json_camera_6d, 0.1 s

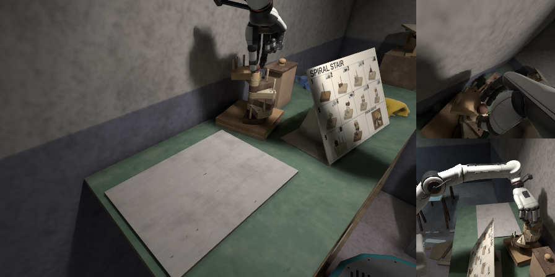R 167 -259 844, 2 83 56, 44 -51 74, 36, tips 21 38 177, 34 95 178, 9 95 178, -14 57 93, -30 56 85. Base. Camera 1349, -1 -83 -56
{"arm": {"position": [0.167, -0.259, 0.844], "rotation": [-0.897, -0.230, 0.377, 0.442, -0.512, 0.737], "gripper": 0.036, "thumb": [0.021, 0.038, 0.177], "index": [0.034, 0.095, 0.178], "middle": [0.009, 0.095, 0.178], "ring": [-0.014, 0.057, 0.093], "little": [-0.030, 0.056, 0.085]}, "base": [0.000, 0.000, 0.000]}

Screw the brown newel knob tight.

{"arm": {"position": [0.168, -0.260, 0.842], "rotation": [-0.988, -0.075, 0.132, 0.151, -0.558, 0.816], "gripper": 0.036, "thumb": [0.021, 0.038, 0.177], "index": [0.034, 0.095, 0.178], "middle": [0.009, 0.095, 0.178], "ring": [-0.014, 0.057, 0.093], "little": [-0.030, 0.056, 0.085]}, "base": [0.000, 0.000, 0.000]}
